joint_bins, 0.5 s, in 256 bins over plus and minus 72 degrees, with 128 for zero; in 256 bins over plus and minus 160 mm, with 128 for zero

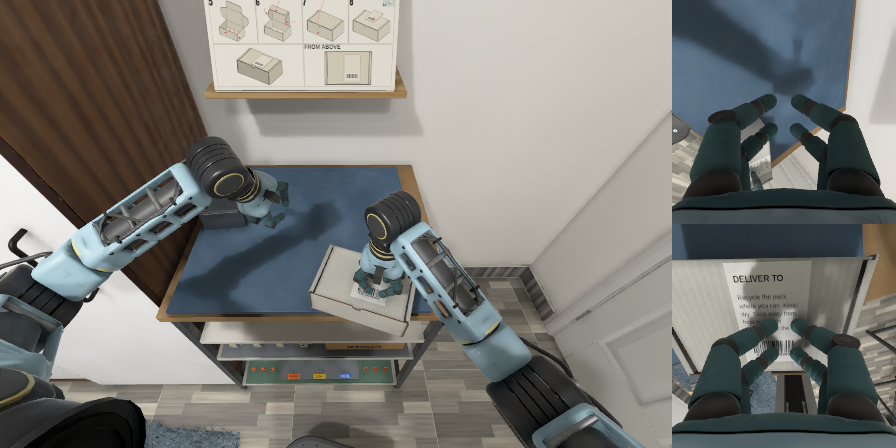R joints 38 -1 -46 85 26 -110 145, 456 7 102, 4 0 -100, -9 -100 0, 12, tips 18 -14 131, 19 15 131, -19 15 131, -19 -14 131. L joints 33 54 -31 119 47 -85 -144, 527 257 209, 52 -5 -85, 85 -8 53, 14, tips 19 15 131, 19 -15 131, -19 -15 131, -19 15 131. Torso joints 749. Base. Head 14 48. Camera 128 20 648, 65 16 -74, 24 -97 0

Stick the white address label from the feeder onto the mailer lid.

131 120 126 119 126 130 130 27 128 128 128 128 128 128 128 128 128 128 128 128 128 128 128 129 128 128 128 32 128 128 128 128 128 128 128 128 128 128 128 128 128 128 128 128 128 128
